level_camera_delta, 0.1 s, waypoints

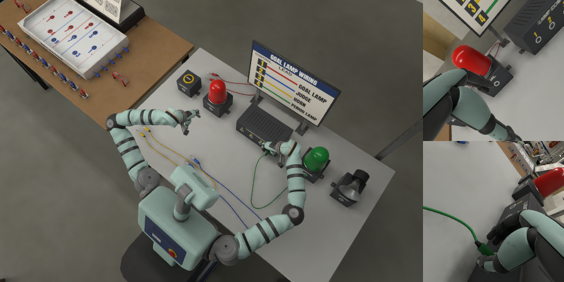R 246 1465 592, 2 100 4, -77 -1 64, 28, tips 13 19 104, 18 60 105, 4 60 106. L -130 1348 704, 0 100 0, -64 0 -77, 81, tips 13 9 104, 18 -88 105, 3 -88 105. Base. Camera 1526, -2 91 41, 100 3 0

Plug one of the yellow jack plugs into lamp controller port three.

R500470480501499499501t501499500i500499500m500500500 L498500500500500500483t500488501i500512501m500512500 B500500500
